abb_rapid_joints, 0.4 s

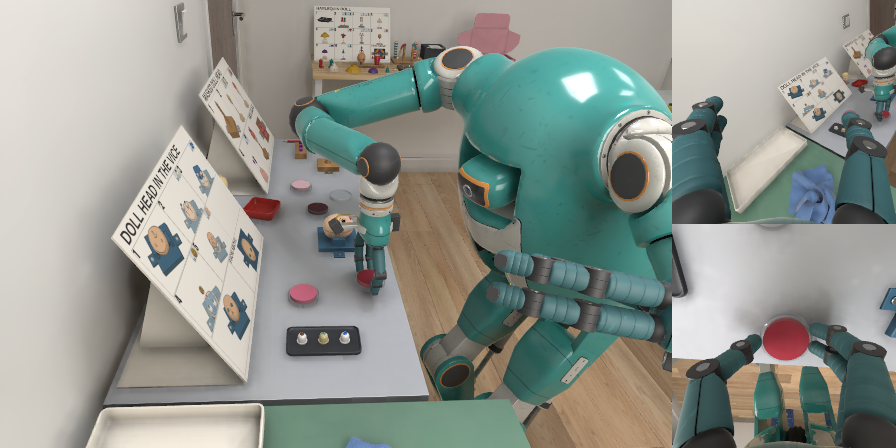R joints 88 41 -70 125 -107 95 19, 339 -40 783, 0 0 -100, -14 -99 0, 52, tips 0 -33 145, 12 35 147, -12 36 147. L joints 26 51 60 108 -61 86 -147, 413 411 1118, 62 -79 -7, -73 -54 -41, 126, tips 0 75 145, 12 -74 147, -12 -74 147. Torso joints 402. Base. Camera 676 667 1346, -30 -81 -50, -94 33 3
T_ROB_R: MoveAbsJ [88.2,40.9,-70.2,125.5,-107.2,94.9,19.4], vmax, fine, tool0;
T_ROB_R: g_MoveTo 51.9;
T_ROB_R: Set_thumb [0.0,-33.5,145.5];
T_ROB_R: Set_index [11.5,35.5,146.6];
T_ROB_R: Set_middle [-11.5,35.5,146.7];
T_ROB_L: MoveAbsJ [26.0,50.8,60.2,108.3,-61.0,86.4,-147.1], vmax, fine, tool0;
T_ROB_L: g_MoveTo 126.1;
T_ROB_L: Set_thumb [0.0,75.2,145.4];
T_ROB_L: Set_index [11.5,-74.1,146.5];
T_ROB_L: Set_middle [-11.5,-74.1,146.5];
Set_torso [402.2];
Set_base [0.0,0.0,0.0];

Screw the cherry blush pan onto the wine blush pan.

T_ROB_R: MoveAbsJ [92.1,50.7,-64.7,122.8,-98.3,94.7,-5.8], vmax, fine, tool0;
T_ROB_R: g_MoveTo 37.4;
T_ROB_R: Set_thumb [0.0,-23.0,143.5];
T_ROB_R: Set_index [11.5,26.1,145.5];
T_ROB_R: Set_middle [-11.5,26.1,145.5];
